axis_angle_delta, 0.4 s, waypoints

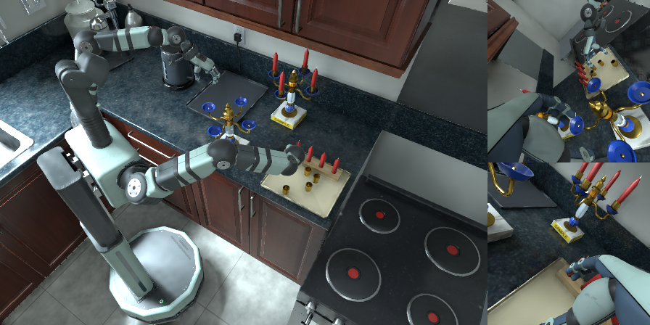R 580 -365 150, -11 23 -97, 90 44 0, 74, tips 12 -4 104, 20 83 105, 5 83 105, -8 34 55. L 505 2 370, 1 0 -100, -63 77 0, 45, tips 13 -11 104, 20 -68 105, 5 -68 105, -8 -34 56. Base. Camera -92 -902 1212, 40 47 -78, 75 -66 -1

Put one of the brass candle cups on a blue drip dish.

right position: 0.0 0.2 0.1; gripper: 7.4; thumb: 0.0 -0.1 0.0; index: 0.0 -0.1 0.0; middle: 0.0 0.0 0.0; ring: 0.0 0.0 0.0
left position: 0.0 0.3 0.0; rotation: -1.00 -0.08 -0.03 0.1; thumb: 0.0 0.0 0.0; index: 0.0 0.0 0.0; middle: 0.0 0.0 0.0; ring: 0.0 0.0 0.0
base: 0.1 -2.0 0.2
